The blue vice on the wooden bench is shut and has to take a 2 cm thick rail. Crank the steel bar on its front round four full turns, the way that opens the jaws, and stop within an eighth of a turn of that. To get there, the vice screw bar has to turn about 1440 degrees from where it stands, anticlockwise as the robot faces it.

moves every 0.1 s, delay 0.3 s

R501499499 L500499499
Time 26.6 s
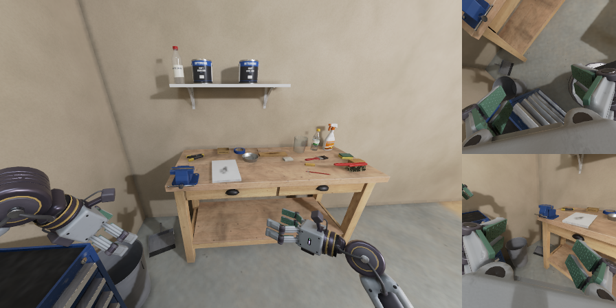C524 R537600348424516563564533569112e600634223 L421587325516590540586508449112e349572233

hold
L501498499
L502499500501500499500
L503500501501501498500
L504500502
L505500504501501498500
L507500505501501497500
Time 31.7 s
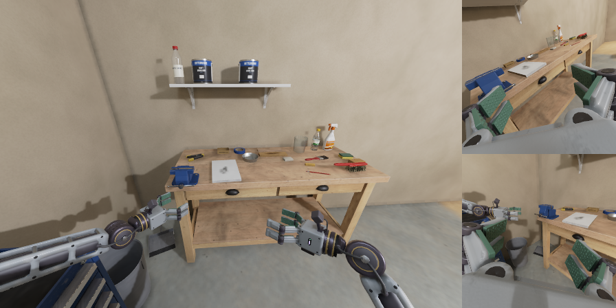C524 R537600347424516563564533569112e600634222 L442614386559513580581499441112e355567263

L491500502504498501500e501497503
L492500501503498501500e501497503
L493499501503498501500e501497503
L494499501502499501500e501497503
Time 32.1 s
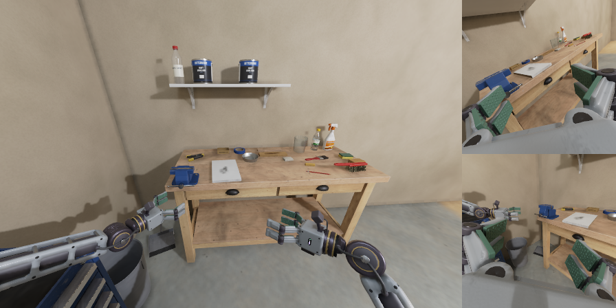C524 R537600347424516563564533569112e600634222 L437615388556508582582504444112e356565264

L496500500502499501500e501497503
L497499500
hold
L499498499
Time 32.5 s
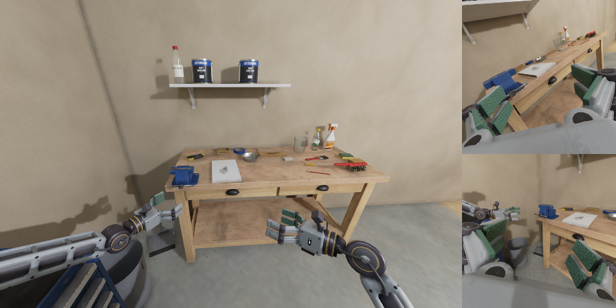C524 R537600347424516563564533569112e600634222 L434616389554506584584507445112e356563265

L500498499
hold
L501498499501500500500
hold
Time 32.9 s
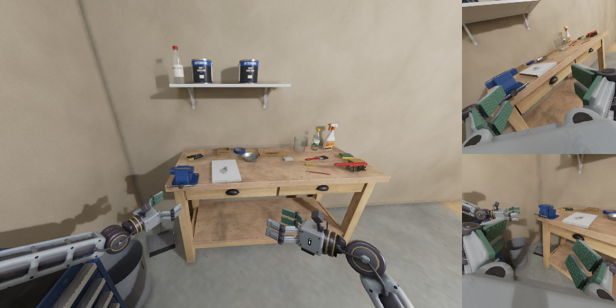C524 R537600347424516563564533569112e600634222 L433616389554506584584507446112e356563265

L500499500500499501460
L498501505499498501460
L496503511499495501460
L493509521498491503460
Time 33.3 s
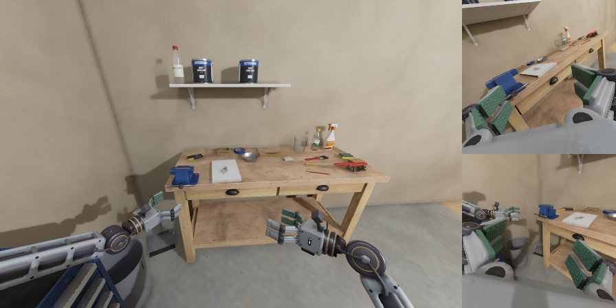C524 R537600347424516563564533569112e600633222 L433616389554505584584508446112e356563265

L491514529498488505460e511517516
L491517533498486505460e515521520
L492520532499485505460e519515526
L494521532501485506469e524510532
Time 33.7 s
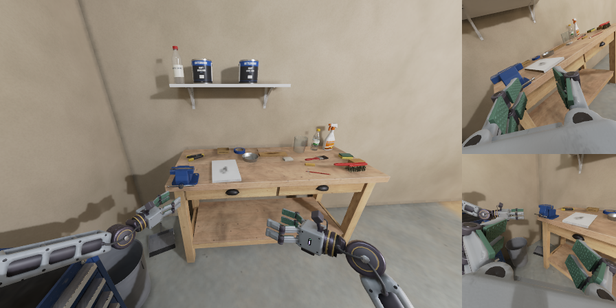C524 R537600347424516563564533569112e600634222 L430619396545509589588510454057e357565268

L495523531502485507500
L496525530503485507500
L497526529505485506500
L498528526506486506500
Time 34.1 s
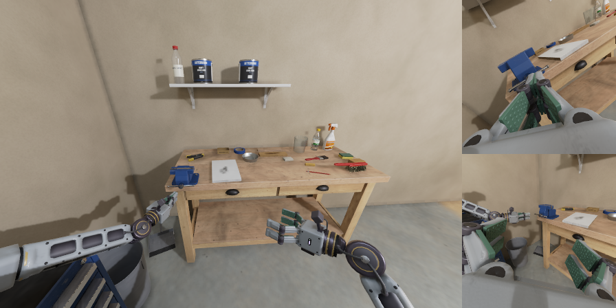C524 R537600347424516563564533569112e600633222 L427629411525511596595517474000e365572278

L499527524507487506500
L500521518506489505500
L500513510504493503500
L499506503503496501500
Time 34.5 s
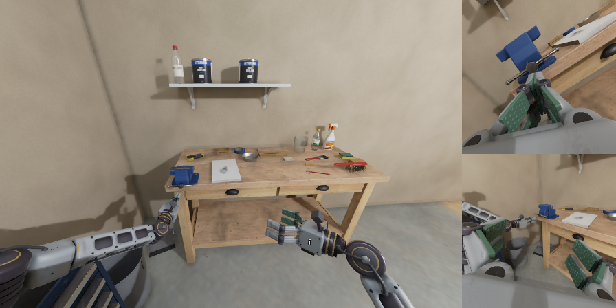C524 R537600347424516563564533569112e600633222 L426643425501504600596528498000e385585293

L499501500
hold
hold
hold
